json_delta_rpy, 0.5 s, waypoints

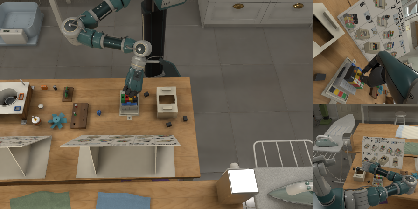R 454 -346 96, -7 -39 -92, 94 -33 6, 1, tips 15 32 125, 17 51 125, 6 44 68, -10 41 61, -21 40 55. Base. Camera 1096 -512 1172, -44 21 -87, 38 92 2

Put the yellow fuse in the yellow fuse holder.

{"arm": {"position": {"x": 0.4, "y": 0.1, "z": -5.1}, "grip": 0.00, "thumb": {"thumb_x": 1.2, "thumb_y": 6.7, "thumb_z": -1.5}, "index": {"index_x": 0.4, "index_y": -2.0, "index_z": -0.6}, "middle": {"middle_x": 0.0, "middle_y": -0.1, "middle_z": -0.4}, "ring": {"ring_x": -0.1, "ring_y": 0.1, "ring_z": 0.1}, "little": {"little_x": 0.3, "little_y": 0.0, "little_z": 0.1}}, "base": {"forward": -0.2, "left": -0.1, "turn_left": 0.0}}
